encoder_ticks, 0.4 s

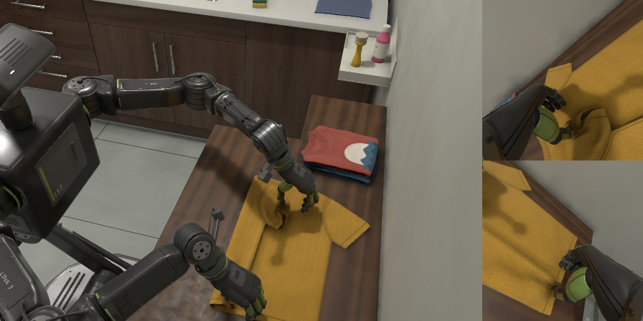R joints 82 35 -76 90 -122 80 -127, 588 -150 36, -8 0 -100, 100 0 -8, 40, tips 15 19 125, 21 75 125, 4 75 126, -13 75 121, -28 77 109. L joints 89 26 -83 67 66 -72 42, 655 155 38, -10 0 -99, -99 0 10, 44, tips 15 -17 124, 21 -76 125, 4 -77 125, -13 -77 122, -28 -78 109. Torso joints 326. Base. Camera 709 -614 933, -18 70 -70, 97 26 1
2984,2447,1188,3071,658,2959,606,40,15,19,125,21,75,125,4,75,126,-13,75,121,-28,77,109,3056,2348,1103,2809,2795,1231,2531,44,15,-17,124,21,-76,125,4,-77,125,-13,-77,122,-28,-78,109,326,0,0,2048

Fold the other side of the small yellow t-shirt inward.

2984,2447,1188,3068,655,2954,606,40,15,19,125,21,75,125,4,75,126,-12,75,122,-27,77,109,3054,2349,1102,2809,2788,1239,2534,44,15,-17,124,21,-76,125,4,-77,125,-13,-76,122,-28,-79,109,326,0,0,2048
